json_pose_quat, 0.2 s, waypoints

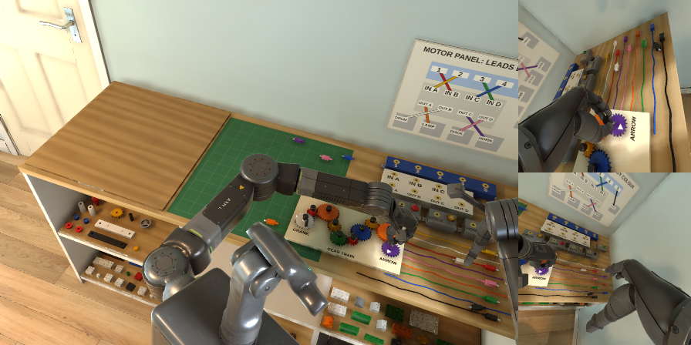R 564 -217 324, 0 0 -100, 100 0 0, 96, tips 15 -12 123, 21 106 124, 4 106 125, -13 107 122, -28 104 102. L 645 -34 71, 0 0 -100, -87 49 0, 11, tips 15 -33 124, 24 -58 125, 6 -60 125, -10 -43 56, -22 -42 51. Base. Camera -156 -222 1058, 51 47 -72, 71 -71 4
{"right": {"position": [0.564, -0.217, 0.324], "rotation": [0.002, -0.707, -0.707, 0.000], "gripper": 0.096, "thumb": [0.015, -0.012, 0.123], "index": [0.021, 0.106, 0.124], "middle": [0.004, 0.106, 0.125], "ring": [-0.013, 0.107, 0.122], "little": [-0.028, 0.104, 0.102]}, "left": {"position": [0.645, -0.034, 0.071], "rotation": [0.002, -0.507, 0.862, 0.001], "gripper": 0.011, "thumb": [0.015, -0.033, 0.124], "index": [0.024, -0.058, 0.125], "middle": [0.006, -0.060, 0.125], "ring": [-0.010, -0.043, 0.056], "little": [-0.022, -0.042, 0.051]}, "base": [0.000, 0.000, 0.000]}

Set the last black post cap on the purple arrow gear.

{"right": {"position": [0.565, -0.217, 0.324]}, "left": {"position": [0.644, -0.033, 0.062], "gripper": 0.000, "thumb": [0.016, -0.041, 0.122], "index": [0.023, -0.056, 0.124], "middle": [0.006, -0.056, 0.124], "ring": [-0.011, -0.042, 0.056], "little": [-0.021, -0.041, 0.052]}}
